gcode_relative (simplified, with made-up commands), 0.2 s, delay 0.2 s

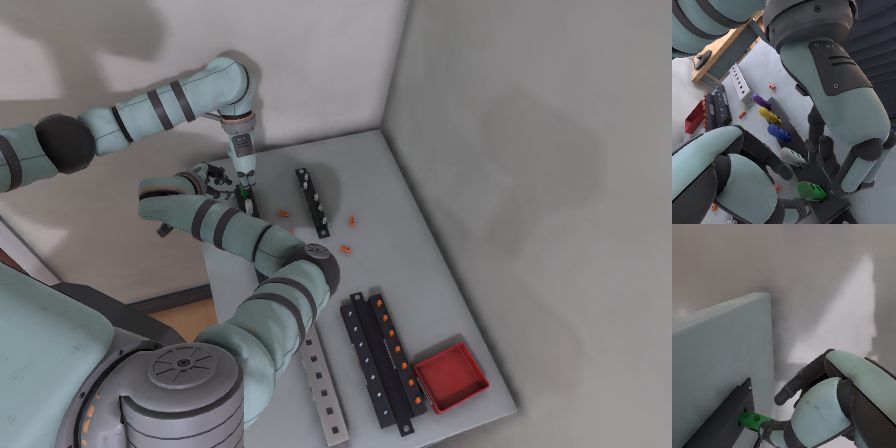R 500 18 64, 48 -52 -71, 73 68 0, 10, tips 13 23 104, 13 55 105, 5 37 62. L 521 -4 85, 11 13 -99, 66 73 17, 13, tips 13 -22 104, 13 -57 106, 5 -36 63. Base. Camera 40 -359 865, 51 15 -85, 41 -91 9

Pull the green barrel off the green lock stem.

T1 G91 G1 X6.7 Y-7.2 Z-9.5
T2 G91 G1 X-0.3 Y0.7 Z-7.8 A0.0 B0.0 C0.0 S12.8
